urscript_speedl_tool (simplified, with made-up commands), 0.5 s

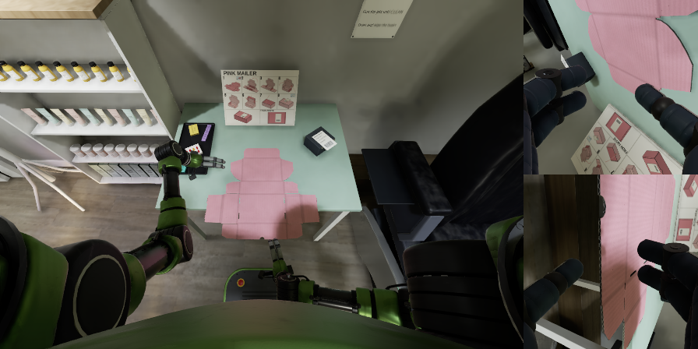R 49 901 165, -18 47 86, -10 -88 46, 44, tips 0 -32 146, 12 30 147, -12 30 147. L -193 786 500, 83 53 15, -55 77 33, 39, tips 0 29 145, 12 -27 146, -12 -27 146. Base. Head 0 60. Camera 936, 0 87 50, 100 0 0

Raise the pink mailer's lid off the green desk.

right: speedl(in_tool([-0.001, -0.031, 0.020, -0.13, 0.01, -0.01]), a=5)
right: rq_move(186)
right: set_thumb([0.000, 0.010, 0.000])
right: set_index([0.000, -0.011, 0.000])
right: set_middle([0.000, -0.011, 0.000])
left: speedl(in_tool([0.000, -0.001, 0.000, 0.00, 0.00, 0.00]), a=5)
left: rq_move(175)
left: set_thumb([0.000, 0.000, 0.000])
left: set_index([0.000, 0.000, 0.000])
left: set_middle([0.000, 0.000, 0.000])
set_base([0.000, 0.000, 0.000])
set_head([0.00, 0.00])
